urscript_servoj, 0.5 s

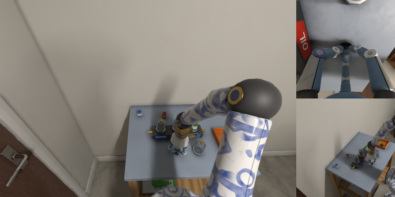R joints 30 34 31 126 -35 30 -130, 425 -22 20, -1 0 -100, -92 38 1, 11, tips 0 -14 146, 12 8 146, -10 6 146. Torso joints 577. Base. Camera 25 148 749, 76 -2 -66, -3 -100 0
servoj([0.5240, 0.5887, 0.5340, 2.1910, -0.6036, 0.5164, -2.2734])
rq_move(236)
set_thumb([0.000, -0.014, 0.146])
set_index([0.012, 0.008, 0.146])
set_middle([-0.010, 0.006, 0.146])
set_torso([0.577])
set_base([0.000, 0.000, 0.0000])

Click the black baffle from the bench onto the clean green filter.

servoj([0.6802, 0.4698, 0.6688, 2.0775, -0.4284, 0.7364, -2.4147])
rq_move(217)
set_thumb([0.000, 0.011, 0.130])
set_index([-0.020, -0.012, 0.118])
set_middle([0.022, -0.012, 0.119])
set_base([0.000, 0.000, -0.0003])
